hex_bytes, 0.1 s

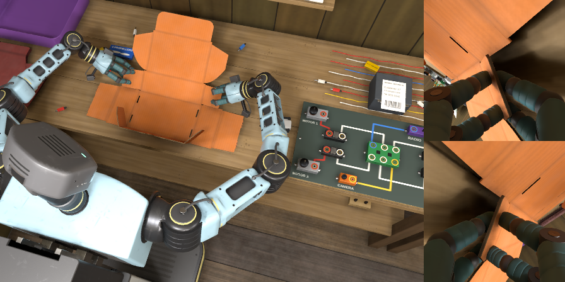R -34 1132 674, -75 62 23, -60 -50 -63, 0, tips 20 -3 130, 19 10 132, -19 -2 125, -19 -13 132. L -339 1130 761, 76 62 -20, -18 50 85, 0, tips 20 5 129, 19 -9 131, -19 3 125, -19 15 132. Base. Camera 1181, -4 91 40, 100 4 0

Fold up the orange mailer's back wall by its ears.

8178227FC7F980F575FEA8008008008008008008008088148008008008217F18008117E9A98FFF80080080080080A7E78007EC813800800800800800800
